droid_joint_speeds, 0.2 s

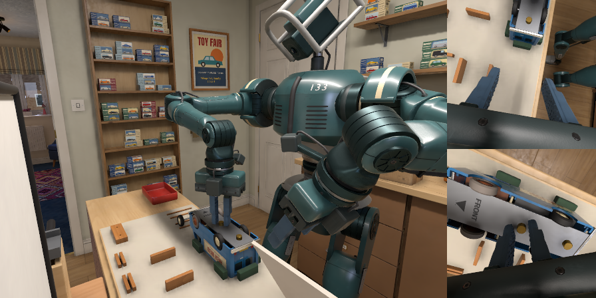R joints 90 16 -100 97 -91 81 -127, 420 -5 97, 0 0 -100, -47 88 0, 20. L joints 65 60 -61 100 -71 81 -61, 447 212 166, -6 -57 -82, -99 13 -1, 60. Torso joints 442. Base. Camera 773 432 390, -63 -75 -21, -76 64 -2

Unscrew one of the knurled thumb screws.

[-0.03, 0.01, 0.03, 0.01, -0.05, 0.01, 2.10, 0.82, 0.00, 0.00, 0.00, 0.00, 0.00, 0.00, 0.00, 0.45, 0.001, 0.000, 0.000, 0.00]
